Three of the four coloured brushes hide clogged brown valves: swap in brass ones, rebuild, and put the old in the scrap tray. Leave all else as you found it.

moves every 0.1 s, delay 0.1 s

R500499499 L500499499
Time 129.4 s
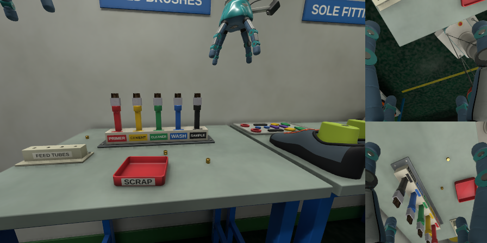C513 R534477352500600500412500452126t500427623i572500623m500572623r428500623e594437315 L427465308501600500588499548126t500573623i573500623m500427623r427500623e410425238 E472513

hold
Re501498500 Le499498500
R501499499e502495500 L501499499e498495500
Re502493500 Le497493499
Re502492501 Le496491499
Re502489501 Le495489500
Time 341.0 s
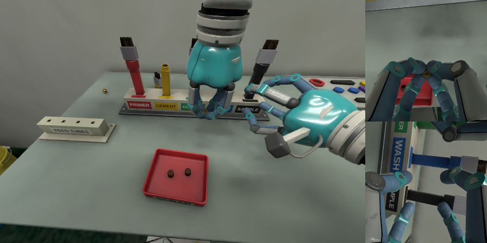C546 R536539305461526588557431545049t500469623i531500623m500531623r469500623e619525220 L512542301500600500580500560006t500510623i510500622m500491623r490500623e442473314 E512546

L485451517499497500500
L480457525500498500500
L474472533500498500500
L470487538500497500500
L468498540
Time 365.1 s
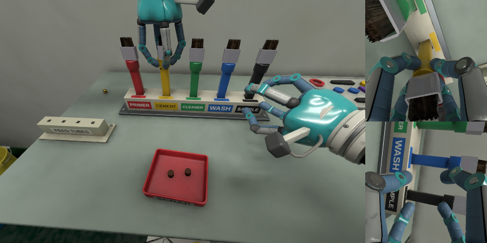C546 R537539305461526588557431545049t500469623i531500623m500531623r469500623e619525220 L489532329500600500523500403021t500515622i518500622m500481622r484500622e419466314 E512546

L499499500500556500500
L499499499500556501500
L500499499500552501500
L500498499500532500500
L500498499500513500500
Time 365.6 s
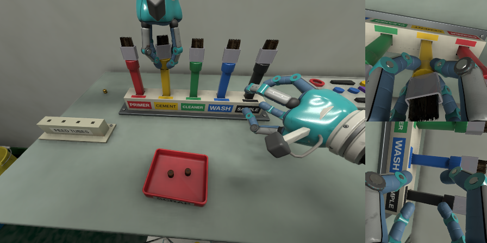C546 R536539305461526588557431546049t500469623i531500623m500531623r469500623e619525220 L489532329500600500432500426021t500515622i518500622m500481622r484500622e419466314 E512546

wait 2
Lt500478485i468500477m500532477r531500477
Lt500492496i488500494m500513494r512500494
Lt500501500i501500500m500499500r499500500
Lt500502500i502500500m500498500r498500500
Lt500503500i503500500m500497500r498500500
Lt500503500i503500500m500497500r497500500
Lt500506500i505500500m500496500r495500500
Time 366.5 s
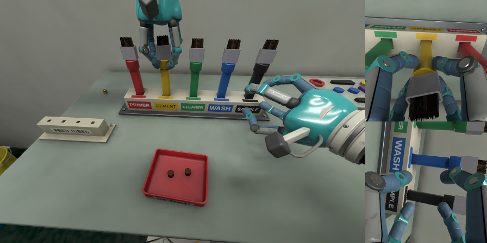C546 R537539305461526588557431546049t500469623i531500623m500531623r469500623e619525220 L489532329500600500429500430027t500519623i521500622m500478623r480500623e419466314 E512546

Li503500500m500498500
hold
hold
L500499500500496500500
L500499500500477500500
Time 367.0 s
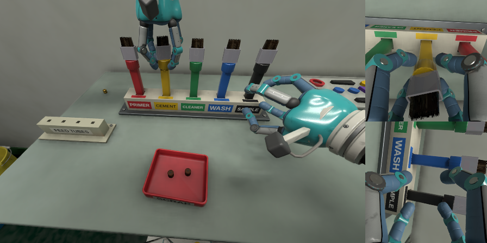C546 R537539305461526588557431546049t500469623i531500623m500531623r469500623e619525220 L489532329500600500429500429035t500524623i524500622m500476623r476500623e419466314 E512546

L500499499500456500500
L500499499501446500500i501500500
L499499499501445499500
L500498499501444499500e499499500
L500498499500444500500
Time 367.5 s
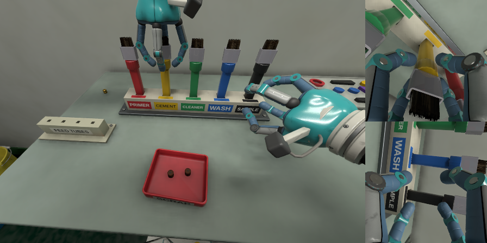C546 R536539305461526588557431546049t500469623i531500623m500531623r469500623e619525220 L489532329500600500506500400035t500524623i525500622m500476623r476500623e419466314 E512546

L500498499500444500500
L500499499501444500500
L499499500501444500500
L500499499501444499500
L500498499501444499500
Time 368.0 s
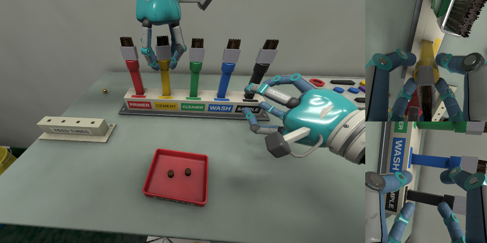C546 R536539305461526588557431545049t500469623i531500623m500531623r469500623e620525220 L489532329500600500589500455035t500524623i525500622m500476623r476500623e419466314 E512546

L500498499501444500500e500497500
L500499500500444500500
L500499500501444500500
L500499499501444500500
L500498499501445499500
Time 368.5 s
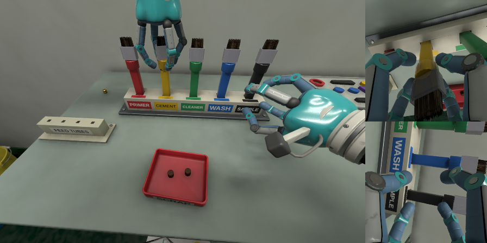C546 R537539305461526588557431545049t500469623i531500623m500531623r469500623e619525220 L489532329500600500583500555035t500524623i525500622m500476623r476500623e419466314 E512546

L500498499500445499500
L500499499500444500500
L500499499501443500500
L500499499501444500500
L499499499500445500500
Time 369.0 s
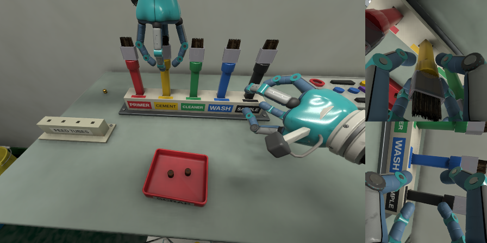C546 R537539305461526588557431546049t500469623i531500623m500531623r469500623e619525220 L489532329500600500495500600035t500524623i525500622m500476623r476500623e419467314 E512546

L499499499500444500500e500498500
L500499499501444500500
L500498500501448500500
L500498499500467499500
hold
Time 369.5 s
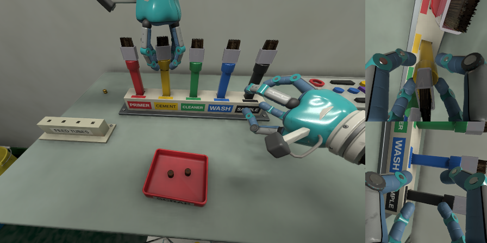C546 R537539305461526588557431545049t500469623i531500623m500531623r469500623e619525220 L489532329500600500414500551035t500524623i525500622m500476623r476500623e419467314 E512546

L500499499
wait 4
L500500500
hold
hold
hold
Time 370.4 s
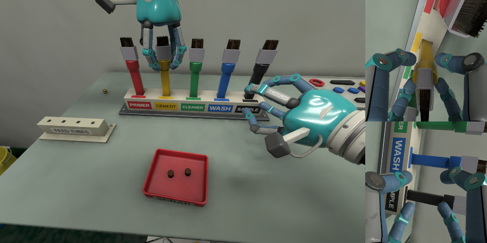C546 R536539305461526588557431546049t500469623i531500623m500531623r469500623e619525220 L489533329501600500412501548035t500524623i525500622m500476623r476500623e419468314 E512546

Lt500496500i497500500m500504500r504500500
L499498499501501500500
L499499499500503500500r504500500
L500499499500507501500t500496500i496500500m500504500r504500500
L500499499500525501500t500496500m500504500r504500500
L500498500500545500500i496500500m500504500r504500500
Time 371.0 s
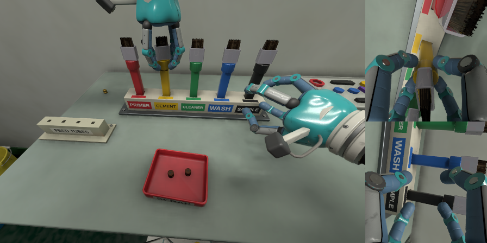C546 R537539305461526588557431546049t500469623i531500623m500531623r469500623e619525220 L489533329500600500418500557026t500520623i521500623m500480623r480500623e419468314 E512546

L500498500499554500500t500501500i499500500m500499500r499500500
L500499499499556500500t500489494i484500492m500517491r517500491
L500499499500555500500t500478486i469500480m500532478r532500478
L500499499500556500500t500470478i461500467m500540465r540500465
L500498499500556500500t500472480i462500469m500539467r539500467
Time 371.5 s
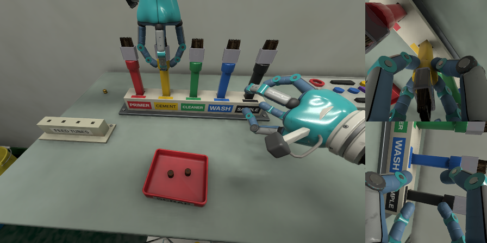C546 R537539305461526588557431546049t500469623i531500623m500531623r469500623e619525220 L489533329500600500503500600021t500516621i519500622m500482622r483500622e419467314 E512546

L500498499500556500500t500474481
L500498499500556500500m500540466
L499498499500556501500
L499498500500556501500
L500498500499556500500
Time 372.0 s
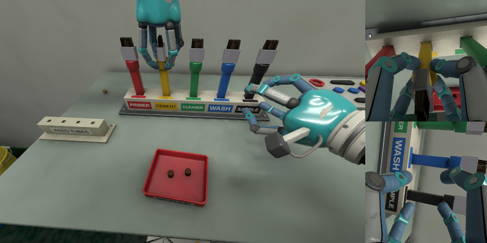C546 R537539305461526588557431546049t500469623i531500623m500531623r469500623e619525220 L489533329500600500588500548020t500515621i518500621m500482622r484500622e419467314 E512546

L500498499499556500500
L500499499500556500500
L500499499500556500500
L500499499499556500500
L500499500499557500500e500496500
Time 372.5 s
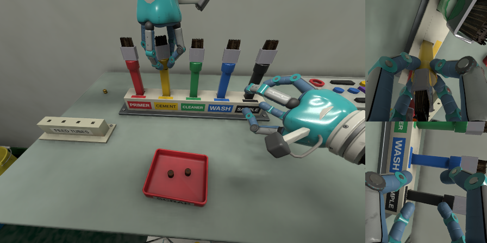C546 R537539305461526588557431545049t500469623i531500623m500531623r469500623e619525220 L489533329500600500585500448020t500515621i518500621m500482622r484500622e419467314 E512546

L500499500500556500500
L500498499500555500500
L500498499500555501500t500475482i463499469r537499468
L499498500500555501500
L500499500499556500500i463499469r537499468
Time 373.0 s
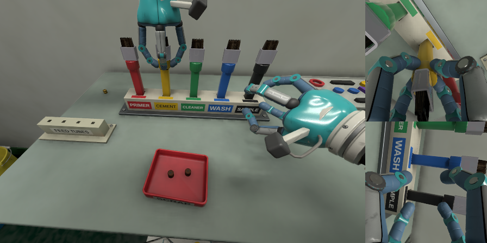C546 R537539305461526588557431546049t500469623i531500623m500531623r469500623e619525220 L489533329500600500498500400020t500515621i518500621m500482622r484500622e419466314 E512546

L500499499499556500500i463499469r538499468
L500499499500552500500i463499470r538499469
L500498499500533500500t500475483i463499470r538499469
L500498499500512500500i463498469r538498468
Li463498469r538498468
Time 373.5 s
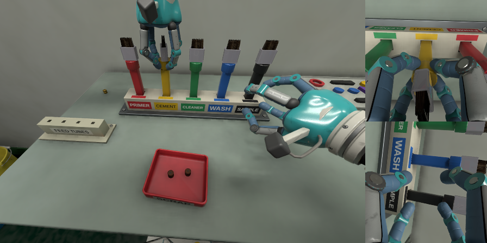C546 R536539305461526588557431546049t500469623i531500623m500531623r469500623e619525220 L489533329500600500426500432020t500515621i518500621m500482622r484500622e419466314 E512546

Li463498469m500540465r538498468
Lt500480488i470498479m500533476r531498478
Lt500493497i488499495m500513495r512499495
Lt500501500i501500500m500499500r499500500
Lt500502500i502500500m500498500r498500500
Lt500503499i502500499m500497499r498500499
Li502500499r498500499
Li501500500
hold
L499499499500496500500t500502501i501500501m500499501r497500501
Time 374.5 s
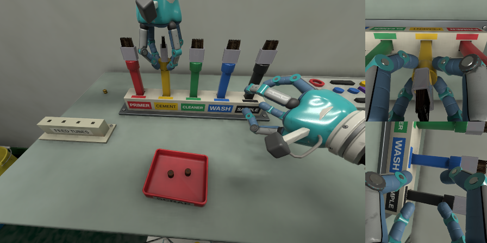C546 R537539305461526588557431545049t500469623i531500623m500531623r469500623e619525220 L489533329500600500426500433028t500519621i522500621m500478622r480500622e419466314 E512546

L499499499500477500500t500504502i501500501m500498501r497500501
L500499499500456500500t500504502i502500501r497500501
L500499500501446500500r498500501
L500499500501445500500t500502501
L500498499501445500500
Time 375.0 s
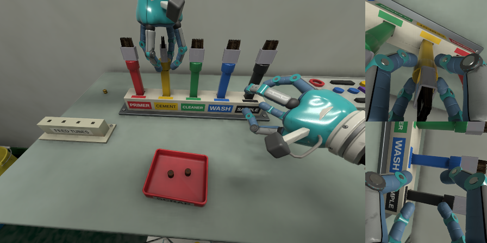C546 R537539305461526588557431545049t500469623i531500623m500531623r469500623e619525220 L489533329500600500472500404034t500523623i524500623m500476623r477500623e419467314 E512546

L500498499500444499500r499500500e499498500
L500499499500445499500
L499499499501444500500
L500498499501444500500
L500499499501444500500
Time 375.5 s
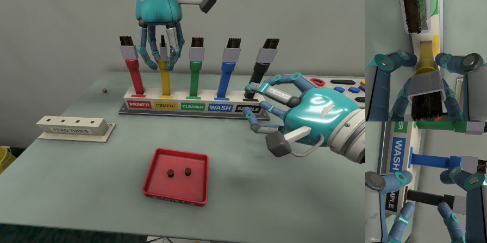C546 R537539305461526588557431545049t500469623i531500623m500531623r469500623e620524220 L489532329500600500568500427035t500524623i524500623m500476623r475500623e419466314 E512546

L500499499500445500500
L499499499500445499500
L499498499501444499500
L500498500501444500500
L500498500501444500500
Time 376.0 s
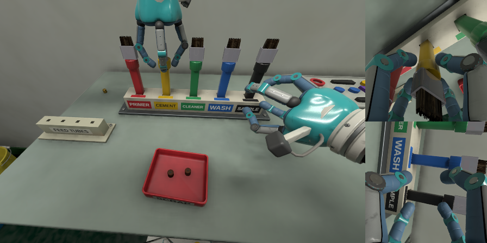C546 R537539305461526588557431546049t500469623i531500623m500531623r469500623e620524220 L489532329501600500598499522035t500524623i524500623m500476623r475500623e419467314 E512546

L500499499501444500500
L500499499500444500500e501499500
L500499499500444499500
L500499499501444500500
L500499499501444500500
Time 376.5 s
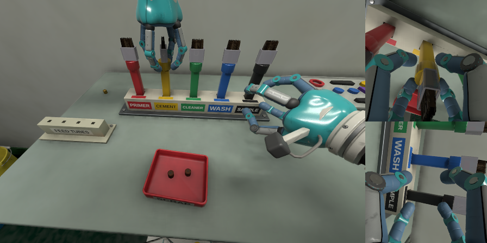C546 R536540305461526588557431546049t500469623i531500623m500531623r469500623e619525220 L489533329500600500530500595035t500524623i524500623m500476623r475500623e419467314 E512546

L500498500501445500500
L500499499500444500500
L500499499500445499500
L500499499501448499500
L499498500501467500500
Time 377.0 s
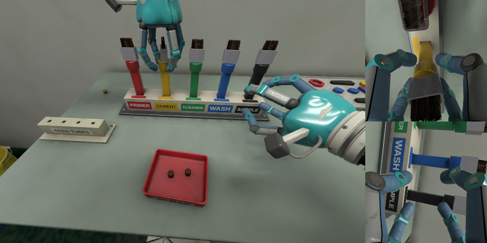C546 R536540305461526588557431546049t500469623i531500623m500531623r469500623e619525220 L489533329500600500433500574035t500524623i524500623m500476623r475500623e419469314 E512546

L500498499
L500498499500498500500
hold
Lt500495500i497500500m500503500r504500500
L500499499500501500500i496500500m500504500r505500500
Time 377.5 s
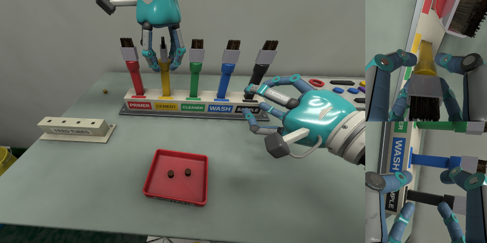C546 R536540305461526588557431545049t500469623i531500623m500531623r469500623e619525220 L489533329500600500414500551035t500524623i524500623m500476623r475500623e419469314 E512546

L500499499500502500500t500495500m500504500
L500499499500503500500t500495500i496500500m500504500r505500500
L500499499500507500500t500495500i496500500m500504500r505500500
L500499499500525500500t500498500i496500500m500502500r505500500e500497500
L500499499500545500500t500493497i491500496m500509496r510500496
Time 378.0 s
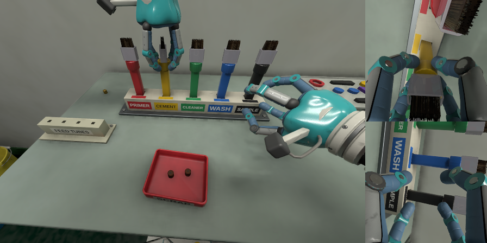C546 R537540305461526588557431545049t500469623i531500623m500531623r469500623e619525220 L489533329500600500420500560024t500518624i520500623m500480623r481500624e419469314 E512546

L500499499499554501500t500481489i475500485m500526485r526500484
L499499499499555501500t500471479i463500470m500538469r538500468
L500499500500556500500t500470477i461500467m500540466r540500465
L500498500500557500500r539500466
L500498499500556500500t500472479
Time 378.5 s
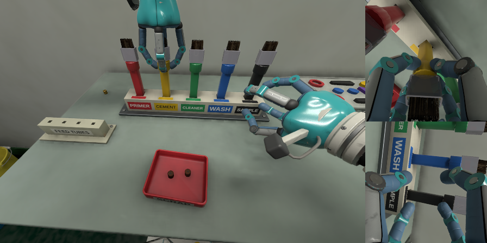C546 R536540305461526588557431546049t500469623i531500623m500531623r469500623e619525220 L489534329500600500508500600020t500515622i517500622m500481622r483500622e419468314 E512546

L500498499499555500500
L499498499499555500500m500540467
L499498499500556500500
L500499499500556500500
L500499500500556500500
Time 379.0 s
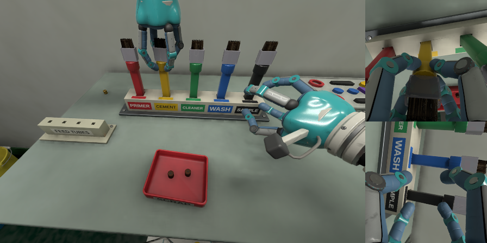C546 R536540305461526588557431546049t500469623i531500623m500531623r469500623e619525220 L489534329500600500590500544020t500515622i517500622m500481622r483500622e419468314 E512546

L500499500500556500500
L500498499500556500500
L500498499500555501500
L500498499500556501500
L500499499499556500500
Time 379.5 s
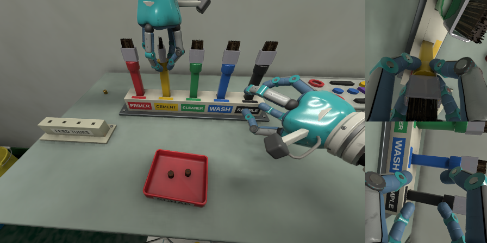C546 R537540305461526588557431545049t500469623i531500623m500531623r469500623e619525220 L489534329500600500583500444020t500515622i517500622m500481622r483500622e419468314 E512546

L500499500499556500500
L499499500500555500500
L500498499500556500500
L500498499499556501500t500473480i462499468m500540466r538499467
L500499499499556501500i462499468r538499467
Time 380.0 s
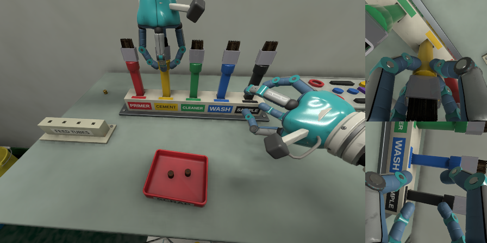C546 R537540305461526588557431545049t500469623i531500623m500531623r469500623e619525220 L489534329500600500494500400020t500515622i517500622m500481622r483500622e419467314 E512546

L500499499500556500500i462499468r538499467
L499499499500555500500i462498468r538498467
L499499499499546500500i462498468r538498467
L500499500499535500500i462498469r538498467
L501499500500519500500i463498469m500540466r538498467
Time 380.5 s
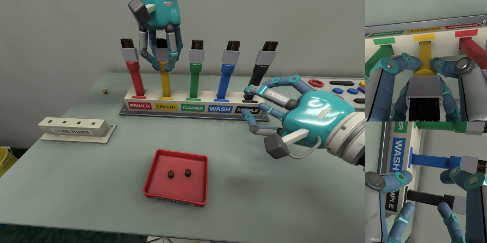C546 R537540305461526588557431545049t500469623i531500623m500531623r469500623e619525220 L489534329500600500416500446021t500516622i517500622m500481622r483500622e419467314 E512546

Li463498469r538498468
L501498499500503500500i462498468r536498469
Li461498468r535498470
Li461498467r535498470
Lt500477486i467498478m500532477r529498479
Lt500492496i487499494m500513494r511499494
Lt500501500i501500500m500499500r499500500
L501499498t500502500i502500500m500498500r498500500
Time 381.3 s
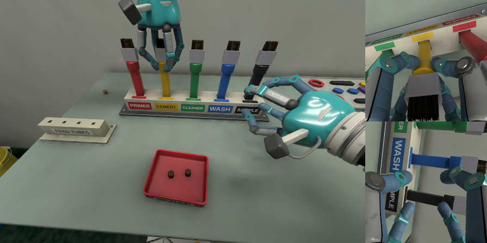C546 R537540305461526588557431546049t500469623i531500623m500531623r469500623e619525220 L489534329500600500411500454021t500517623i519500622m500482622r485500622e419467314 E512546

Lt500502500i502500500m500497500r497500500
Lt500503500i503500500m500496500r497500500
Lt500508499i507500500m500492500r491500500
Lt500507500i505500500m500494501r492500501
hold
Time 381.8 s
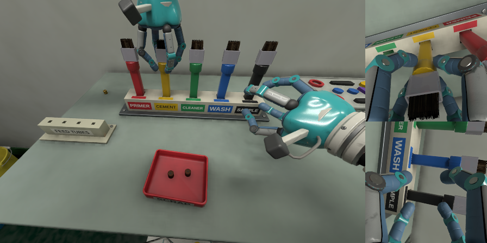C546 R537540305461526588557431545049t500469623i531500623m500531623r469500623e619525220 L489534329500600500410500456032t500522623i524500623m500477622r480500622e419467314 E512546

hold
L500497499
L500487499500499500500r499500500
L499475500500498500500
L496467500501495500500
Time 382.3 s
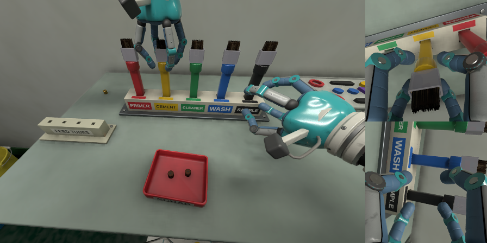C546 R537540305461526588557431546049t500469623i531500623m500531623r469500623e619525220 L489531329500600500411500455041t500527623i527500623m500473623r474500623e419466314 E512546

L492464499500492500500e490476497
L484467499500490500500e487478496
L477473500500490500500
L471487501500490500500
L468503501500490500500
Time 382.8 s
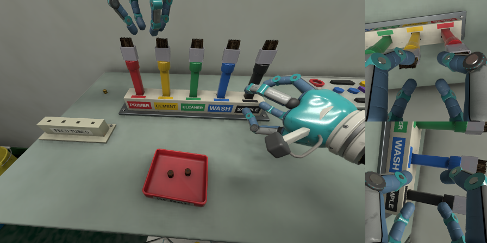C546 R537539305461526588557431545049t500469623i531500623m500531623r469500623e619525220 L481514330501600500419501441041t500527623i527500623m500473623r473500623e412455312 E512546

L474519501500491500500
L483528501500491500500
L490531500500491500500
L494530499500492501500
L498523499500495500500
